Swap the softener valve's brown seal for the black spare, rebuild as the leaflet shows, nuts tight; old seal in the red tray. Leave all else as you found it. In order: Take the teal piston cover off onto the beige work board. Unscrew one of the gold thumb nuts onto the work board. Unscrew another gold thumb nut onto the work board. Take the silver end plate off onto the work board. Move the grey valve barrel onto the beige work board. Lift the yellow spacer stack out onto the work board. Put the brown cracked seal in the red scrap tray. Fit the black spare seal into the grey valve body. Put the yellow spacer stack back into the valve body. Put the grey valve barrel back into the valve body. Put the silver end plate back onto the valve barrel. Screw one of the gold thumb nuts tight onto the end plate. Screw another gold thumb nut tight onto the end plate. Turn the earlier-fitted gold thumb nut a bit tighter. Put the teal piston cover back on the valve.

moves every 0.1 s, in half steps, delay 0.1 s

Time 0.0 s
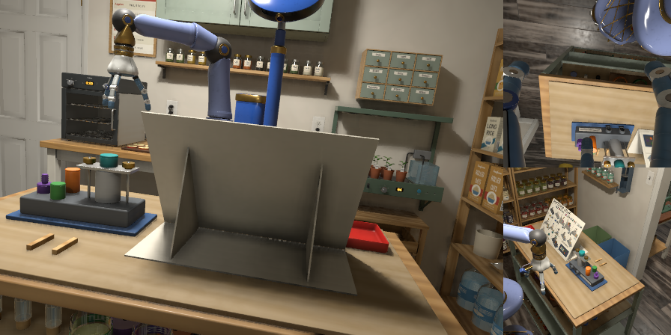C511 R396515532500600500586500449142t500418647i571541647m429541647e464461576

hold
B501505502
B503516508
B505528515
B506534518
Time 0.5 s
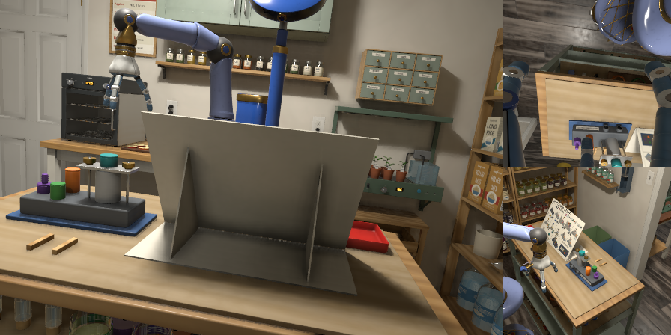C511 R400515528500600499587500450142t500418647i571541647m429541647e466461574

B506530517
B504519511
hold
hold
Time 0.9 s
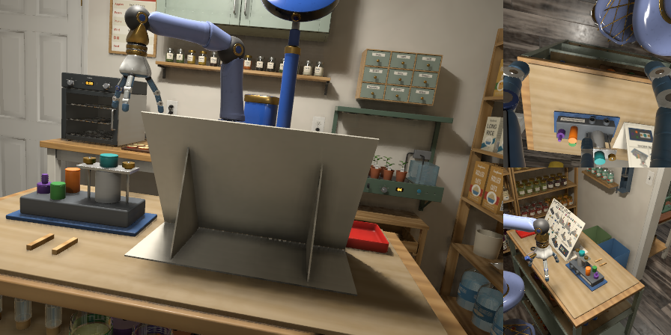C511 R411515517500600500589500454142t500418647i571541647m429541647e476461566

hold
hold
hold
hold
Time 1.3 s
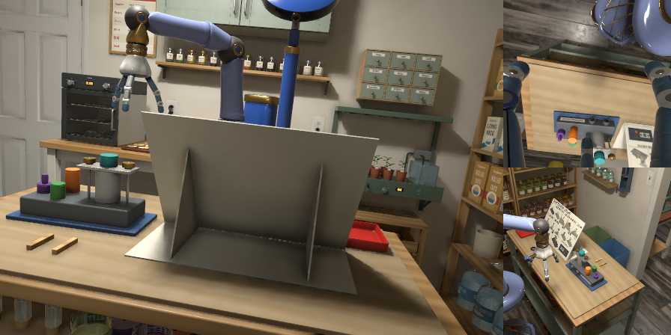C511 R411515518500600500589500454142t500418647i571541647m429541647e476461566

R504500471500516500500t500503500i498499500m502499500
R510498438500534500500t500508500i493496500m507496500
R515498407500558500500t500512500i490494500m510494500
R518500389500578500500t500510500i491495500m509495500
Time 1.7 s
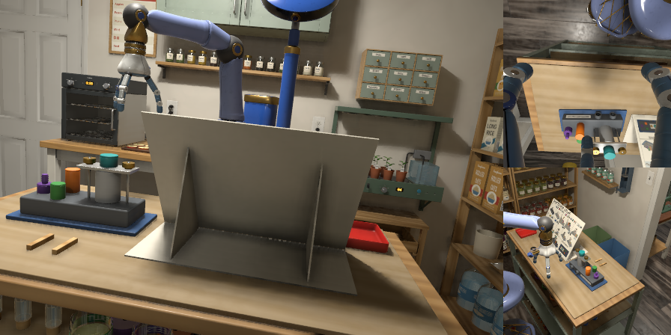C511 R412515509500600500580500440136t500424647i566538647m434538647e475461562

R521500378498594500500t500508500i491495500m509495500
R521502376498602500500t500506500i491495500m509495500
R519502383498604500500t500505500i491495500m509495500
R519506383498606502500t500506500i491495500m509495500
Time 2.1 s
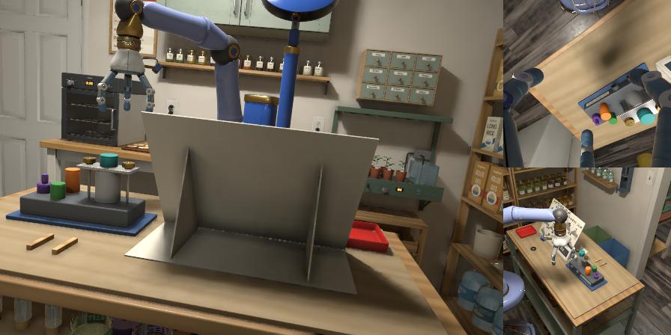C511 R417515482500600501514501401108t500436647i553531647m447531647e472465539

R520508385498606502500t500507500i491495500m509495500
R520510385498604500500t500508500i491494500m509494500e495552400
R519516383496602501500t500508500i490494500m510494500
R520522385496594501500t500508500i490494500m510494500
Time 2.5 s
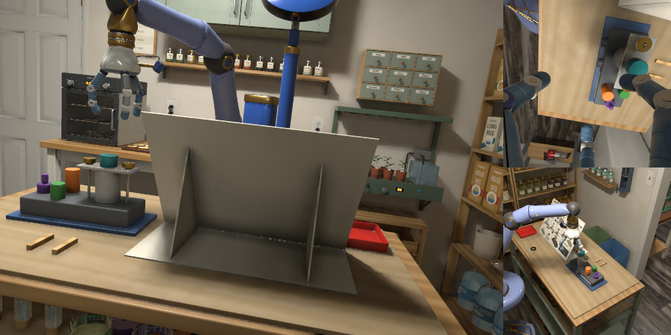C511 R421517460500600501449501414088t500444647i543525647m457525647e471472523

R516530401498578500500t500508500i490494500m510494500
R512534422498560500500t500508500i491495500m509495500
R508536449498542500500t500510500i495497500m505497500
R503532473496526501500t500512499i496498499m504498499
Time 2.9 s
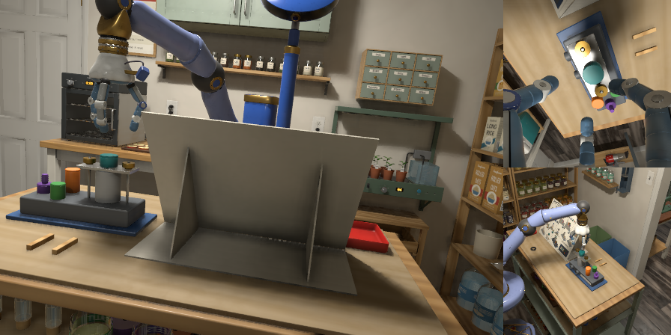C511 R424523441500600501413501451064t500454647i532518647m468518647e466487506

R499520490496514501500t500504499i493496498m507496498
Rt500515495i478488491m522488491
Rt500504500i501500500m499500500
R500498500t500509498i494497498m506497498
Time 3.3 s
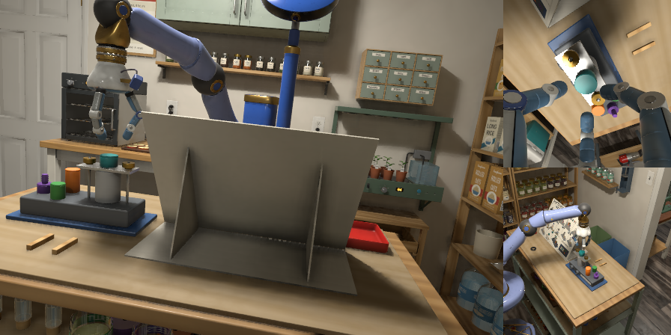C511 R424527439500600500409500460034t500468644i519511643m481511643e467489504

R500500500t500497502i511506504m489506504
R500510502
R503520506t500496502
R503532506
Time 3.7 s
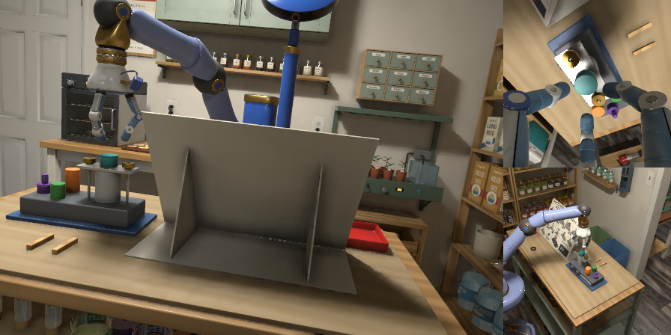C511 R424529439500600500409500459048t500467646i527516646m473516646e467488504

R500542502
R500542500
R500536500
R500524500
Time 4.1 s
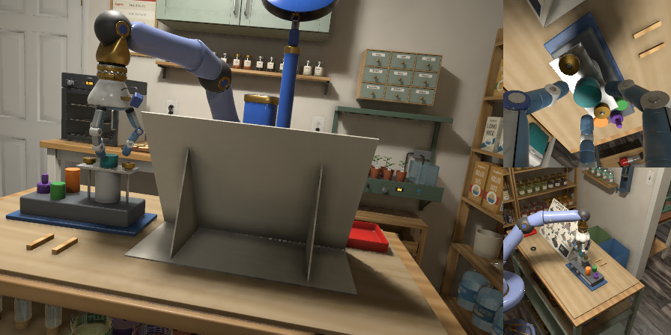C511 R425537440500600500409500459051t500466647i529517647m471517647e471486505

R498518500
hold
R500502500
hold
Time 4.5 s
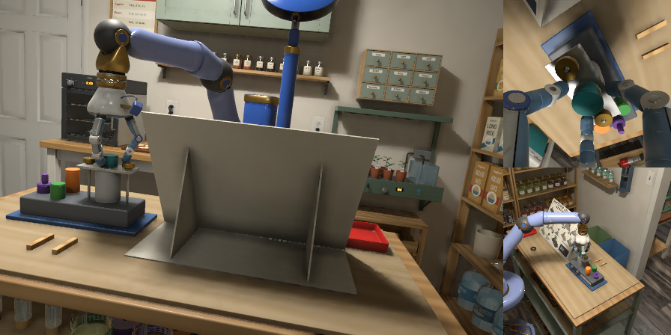C511 R425540440500600500409500459051t500466647i529517647m471517647e472486505

hold
Rt500503500i498499500m502499500
Rt500505500i496498500m504498500
Rt500505500i496498500m504498500
Rt500505500i496498500m504498500
Rt500505500i496498500m504498500
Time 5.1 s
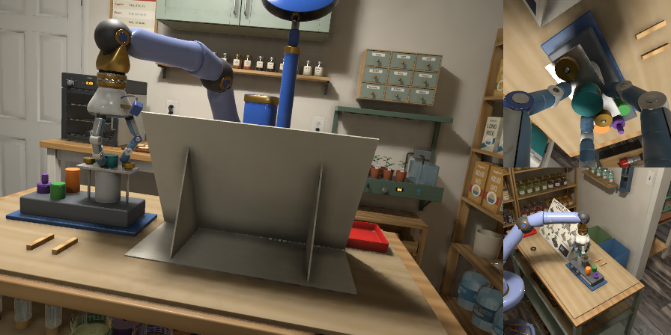C511 R425540440500600500409500459044t500471647i526515647m474515647e472486505

Rt500505500i496498500m504498500
Rt500505500i496498500m504498500
Rt500499500i500499500m504497500
Rt500503499i496497499m503498499
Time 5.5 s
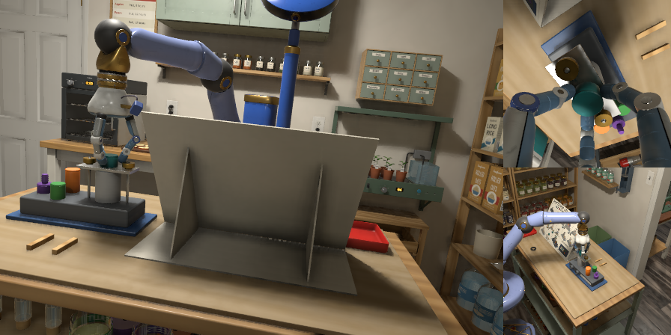C511 R425540440500600500409500459036t500474647i523513647m478513647e472486505

Rt500509497i490494496m509495496
Rt500512495i487493494m511494494
Rt500511496m511494495
Rt500510496
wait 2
R500490500
R500480500
R500462502i488492495m512494495
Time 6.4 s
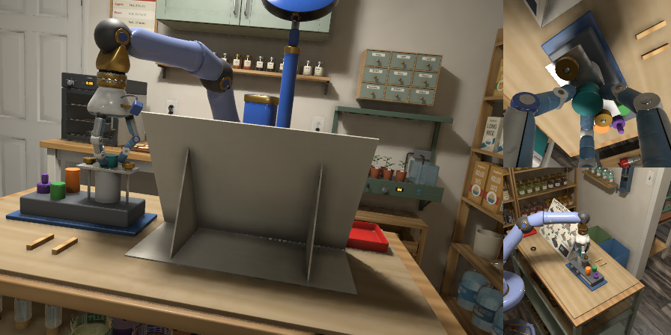C511 R425539439500600500409500459033t500476647i521513646m479512646e472486505

R502454504t500512495i487491494m514493494
R512464515502508500500
R528482529502520500500i486491493m514492493e535474522
R548502548500534500500t500512495i485491493m514491493e564454544
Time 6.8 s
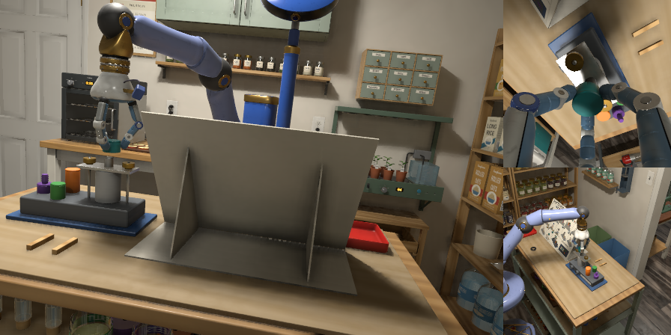C511 R427532442500600500406500465032t500476646i522513646m480513646e474483508

R567518566500548500500t500513495i484490493
R577534579500564500500i484490492m514490493
R581544584500576500500
R579554583500582500500
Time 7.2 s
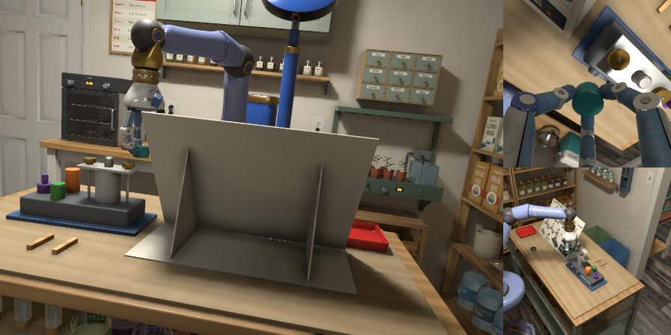C511 R440537456500600500400500502032t500476646i522512646m480512646e486474520

R576566577502584500500
R567580566502580498500e526480561
R555590555502574498500
R537590540502562500500
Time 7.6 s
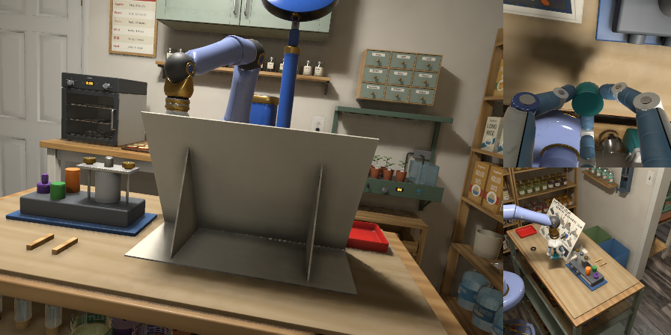C511 R455552471500600500418500557032t500476646i522512646m480512646e493466538

R523582525502548500500
R511566511500532500500
R505552505500522500500
R500534502
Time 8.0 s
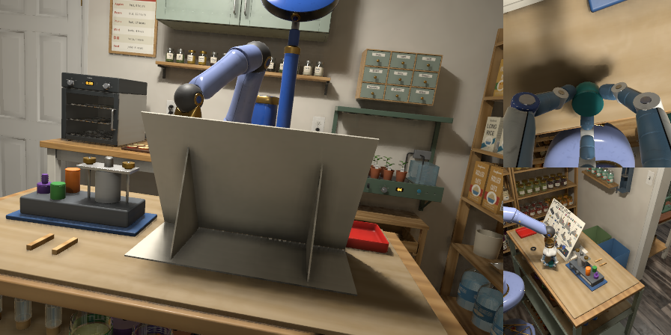C511 R460568476500600500440500580032t500476646i522512646m480512646e498467537

R500522500
R500510500498500500500
hold
hold
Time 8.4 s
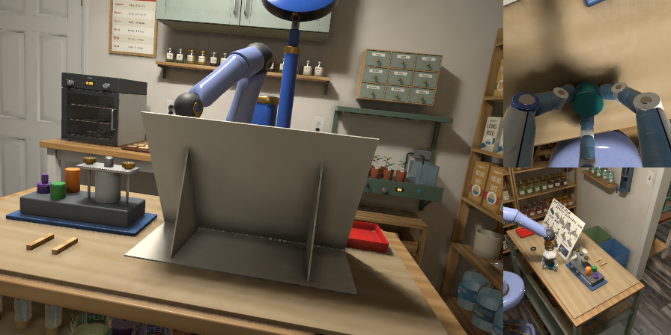C511 R460573476500600500442500582032t500476646i522512646m480512646e500469534

Rt500510496i488493495m511493495
Rt500503499i496497499m504498499
Rt500499500i501500500m499500500
R500500500t500499500i501501500m499501500
Rt500498500i501501500m498501500
Rt500498500i501501500
Rt500497500i502501500m498501500
hold
Rm498501500
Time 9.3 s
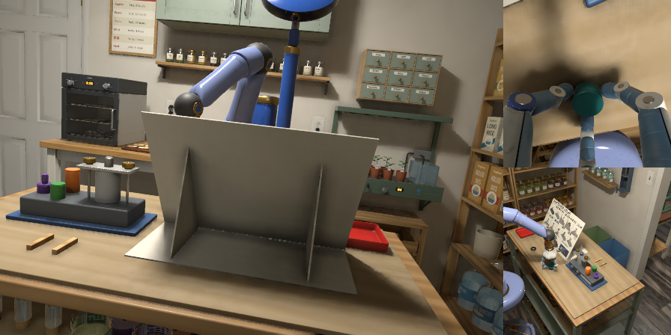C511 R460573476500600500442500582041t500471647i525514647m476514646e500468534

hold
R500496500
R500480500m499500500
R500460500500502500500
R498436498500516500500
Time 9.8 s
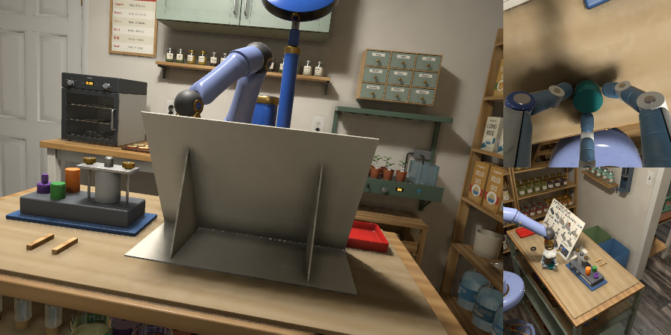C511 R460570476500600500442500582042t500471647i526515647m475515647e499468535

R495418493502532500500
R488406481502548500500
R480402466502558500500
R467410450500566500500
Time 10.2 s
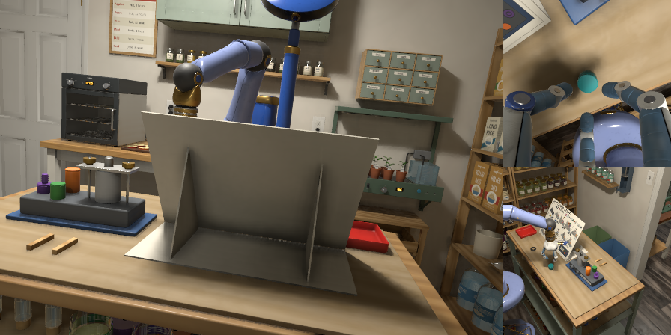C511 R457550472500600500470500596043t500471647i526515647m475515647e499467539

R457420435500572500500
R450440422500574500500
R445456414500572500500
R445472414500566500500
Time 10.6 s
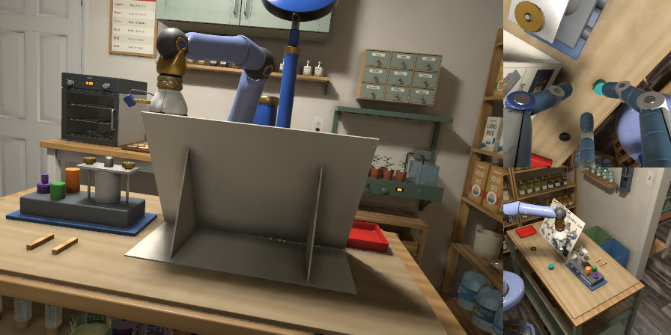C511 R449537459500600500516500599043t500471647i526515647m475515647e501473525

R448482420500558500500
R455492431500544500500
R463502444498532498500
R473514459498522498500
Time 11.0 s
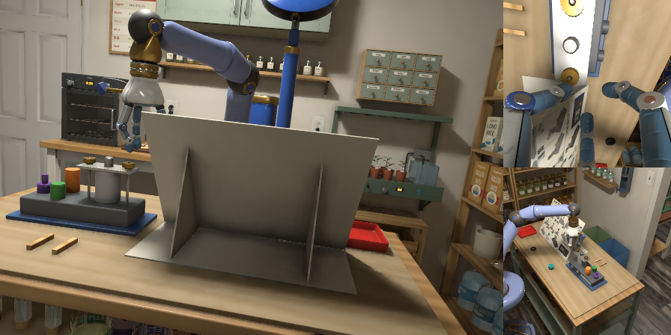C511 R439533443500600501551499586043t500471647i526515647m475514647e491485506

R483522474498516500500e483528474
R493516489e498516486
hold
hold
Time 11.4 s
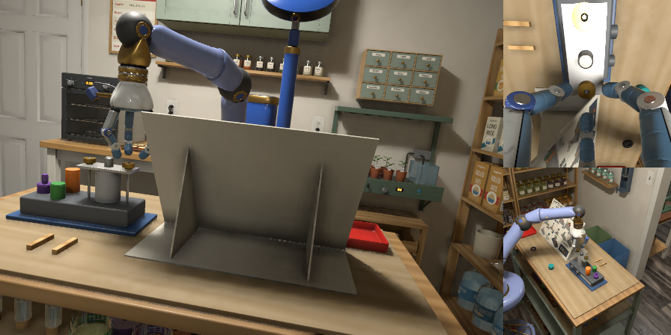C511 R436536439500600500559500581043t500471647i526515647m475514647e486491500

hold
R500514498t500503500i497498500m502499500
R498526498t500506500i495497500m504498500
R500528498m504498500
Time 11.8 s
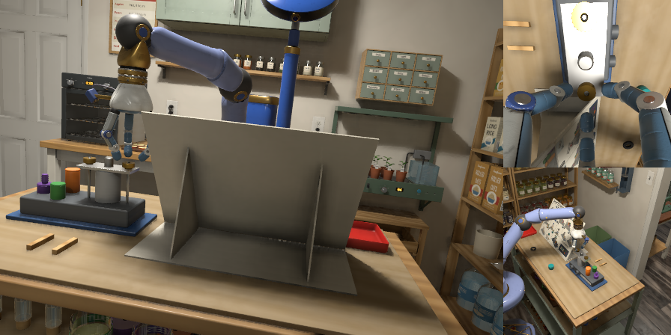C511 R436538439500600500559500581040t500473647i524514647m475514647e486491500

R500520500t500501500i498499500m501500500
R500510500t500505498i494497498m506497498
Rt500501500i499499500m502499500
R500500500
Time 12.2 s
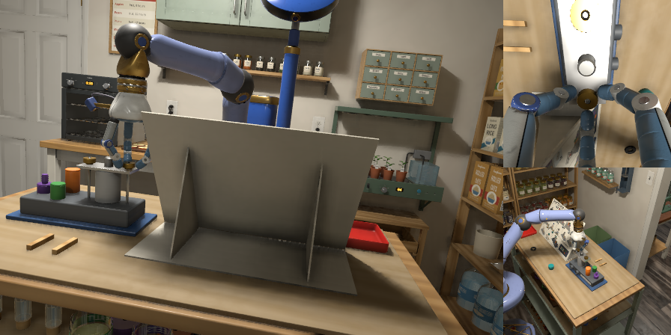C511 R436541438500600500559500581029t500478646i519511646m480512646e488492500

hold
Rt500502500i498499500m501499500
Rt500505500i495498500m504498500
Rt500505500m504498500
Rt500505500i498499500m504498500
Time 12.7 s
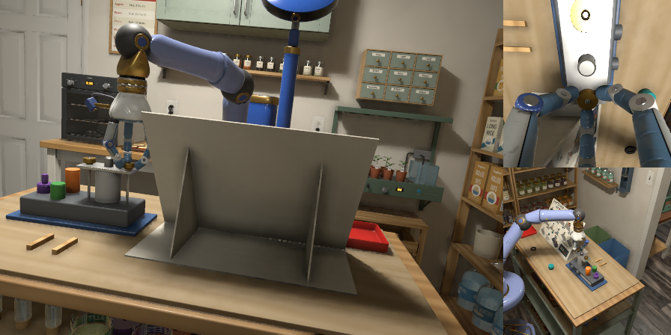C511 R436541438500600500559500581024t500481647i517510647m482510647e488492500

Rt500501499i498499499m501499499
Rt500504498i494496497m505497498
Rt500507497i489494495m509495496
Rt500508497m509495496
R500500500500494500500i490494495
R500500500500464500500t500506497i492495496m507496497
